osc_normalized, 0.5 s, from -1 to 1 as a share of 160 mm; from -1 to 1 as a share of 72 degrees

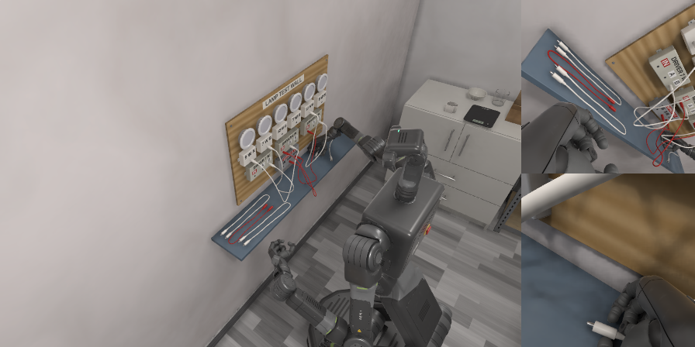R 594 -439 876, -11 41 -90, 97 25 0, 9, tips 18 30 106, 18 64 108, 6 43 74, -10 40 66, -22 39 60. L 314 203 1009, 7 -100 -6, -94 -9 32, 9, tips 18 -30 106, 17 -65 108, 6 -43 74, -10 -40 66, -21 -39 60. Base. Camera -183 877 2149, 50 -54 -68, -77 -64 -5

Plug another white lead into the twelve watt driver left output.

[-0.002, 0.000, 0.001, 0.000, 0.000, 0.000, 1.00, 0.000, 0.016, 0.002, 0.007, -0.039, -0.002, 0.000, 0.000, 0.000, 0.000, 0.000, 0.000, 0.000, 0.000, 0.000, 0.000, 0.000, 0.000, 0.000, 0.000, 0.000, 0.80, 0.000, 0.000, 0.000, 0.000, 0.000, 0.000, 0.000, 0.000, 0.000, 0.000, 0.000, 0.000, 0.000, 0.000, 0.000, 0.000, 0.000, 0.000]
